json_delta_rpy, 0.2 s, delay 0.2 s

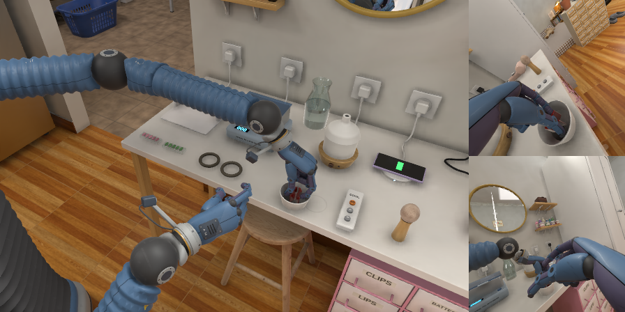R 810 -180 165, 48 82 -30, 84 -35 41, 29, tips 15 10 144, 15 72 142, 6 36 78, -9 32 70. L 1009 -119 34, 3 -8 -100, -78 62 -7, 17, tips 16 -16 145, 15 -59 143, 7 -37 67, -9 -36 57. Camera 678 -712 750, 19 72 -66, 97 -25 0

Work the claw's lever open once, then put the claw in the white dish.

{"right": {"position": {"x": 0.0, "y": -0.1, "z": 0.0}, "grip": 0.24}, "left": {"position": {"x": 0.0, "y": 0.4, "z": -0.2}, "grip": 0.01}}
